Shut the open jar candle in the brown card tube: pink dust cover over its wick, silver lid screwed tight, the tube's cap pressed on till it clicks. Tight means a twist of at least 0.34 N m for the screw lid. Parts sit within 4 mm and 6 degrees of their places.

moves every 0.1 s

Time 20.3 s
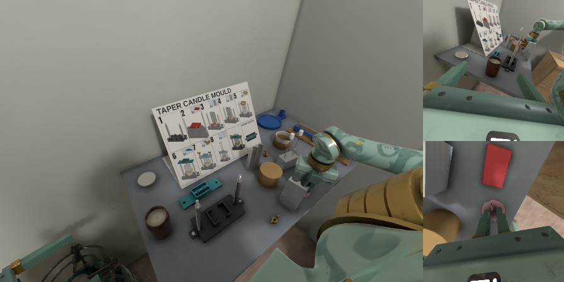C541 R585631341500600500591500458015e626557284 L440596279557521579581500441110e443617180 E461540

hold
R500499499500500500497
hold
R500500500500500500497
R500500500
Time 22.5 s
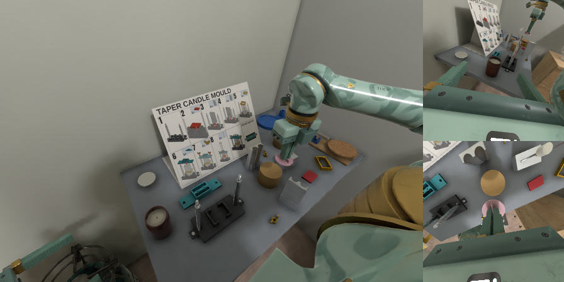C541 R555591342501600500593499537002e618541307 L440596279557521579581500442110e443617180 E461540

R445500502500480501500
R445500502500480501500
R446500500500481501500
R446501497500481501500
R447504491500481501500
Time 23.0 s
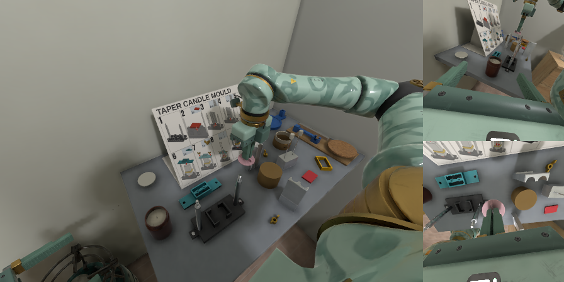C541 R529591342501600500576500565002e597540330 L440596279557521579581500442110e443617180 E461540

R449506485500480501500e454498528
R452508478500480501500e453498524
R454509474500481501500
R455510471500481501500
R456510471500481501500
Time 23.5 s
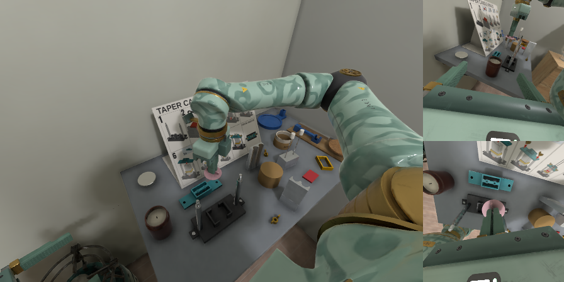C541 R503594331501600500548500588002e572540342 L440595279557521579581500442110e443617180 E461540

R456511470500481501500
R456511470500480501500
R455511471500480501500
R456511471500481501500
R459511473500482501500
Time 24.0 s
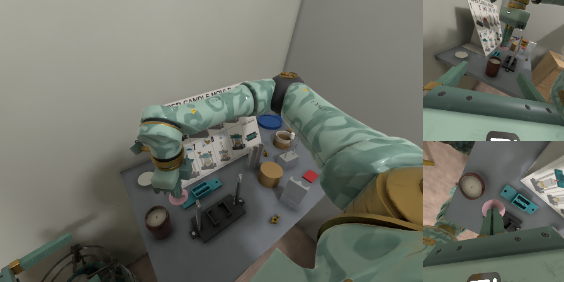C541 R479600315500600500514500599002e542542345 L440595279557521579581500442110e443617180 E461540

R464511476500484501500
R475510484500488501500
R486509492500493500500
R495505497500497500500
R499502499
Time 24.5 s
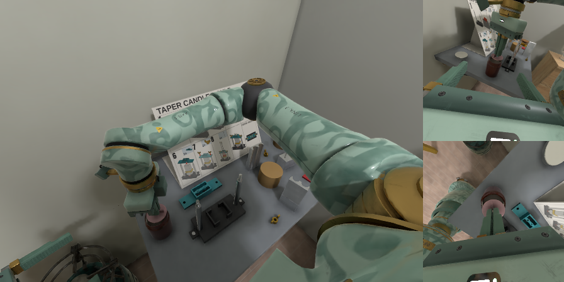C541 R466606306501600500491500600002e528545341 L440595279557521579581500441110e443617180 E461540

hold
hold
hold
R500500500
R499503500
R498505500
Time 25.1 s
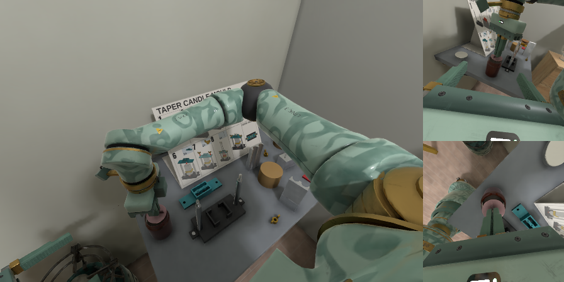C541 R465607306500600500491500600002e528545341 L440595279557521579581500441110e443617180 E461540

R498505499
R499505499
R500505500
R500505500
R500505500
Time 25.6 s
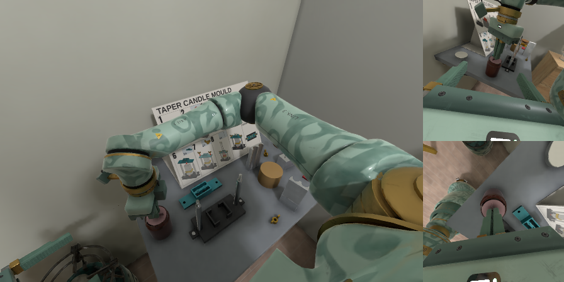C541 R465610306500600500491500600002e527547341 L440595279557521579581500441110e443617180 E461540

R500505499
R501505499
R501505500
R500505500
R500505500
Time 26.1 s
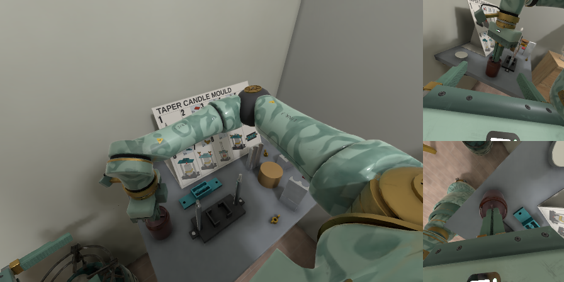C541 R465613306500600500491500600002e527549341 L440595279557521579581500441110e443617180 E461540

R500505499
R500500500
hold
hold
R501500499
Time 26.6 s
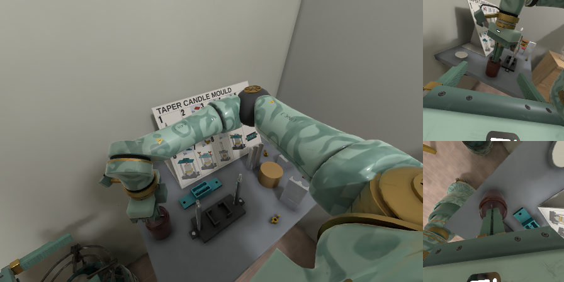C541 R464613306500600500491500600002e527549341 L440595279557521579581500441110e443617180 E461540

hold
hold
R500500500500500500512
hold
hold
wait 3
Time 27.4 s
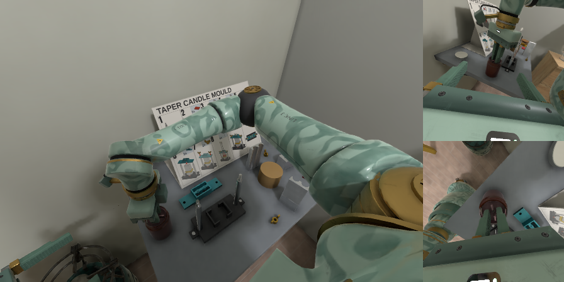C541 R465613306500600500491500600014e527549341 L440595279557521579581500441110e443617180 E461540

R501499500
R501493500
R500485500
R500480499500496500500
R500479500500492500518
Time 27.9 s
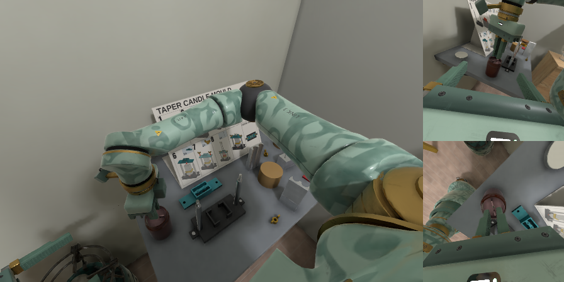C541 R465607306500600500488500599014e527546341 L440595279557521579581500441110e443617180 E461540

R493485513500485500500
R484492531499477500536
R478501542499472500500
R476510545500471501517
R476515545500471501500
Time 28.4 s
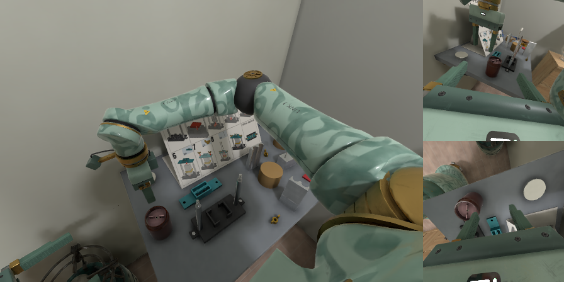C541 R455606324500600499446501584067e525540341 L440595279557521579581500442110e443617180 E461540

R477517545500471500518
R477517545501471500500
R476518545501471501500
R479521540501472501500
R483526533501474501500
